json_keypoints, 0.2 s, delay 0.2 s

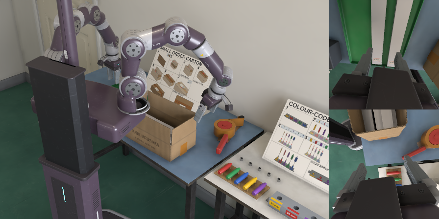R 276 -406 1032, 7 35 -93, 98 -21 -1, 94. L 494 232 923, -1 0 -100, -32 -95 1, 55. Base. Camera -1112 -998 2014, 73 42 -54, 50 -87 0
{"right": {"points": [268.3, -448.2, 1143.8, 220.7, -394.4, 1032.1, 332.2, -417.8, 1031.4]}, "left": {"points": [495.3, 232.5, 1042.8, 482.0, 196.6, 923.1, 506.2, 267.3, 922.5]}, "base": [0.0, 0.0, 0.000]}

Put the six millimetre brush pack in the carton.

{"right": {"points": [268.3, -447.8, 1144.0, 220.4, -394.0, 1032.4, 331.9, -417.3, 1031.5]}, "left": {"points": [504.4, 256.8, 1031.8, 494.9, 220.3, 911.9, 512.5, 292.9, 911.7]}, "base": [-0.1, 0.0, 0.000]}
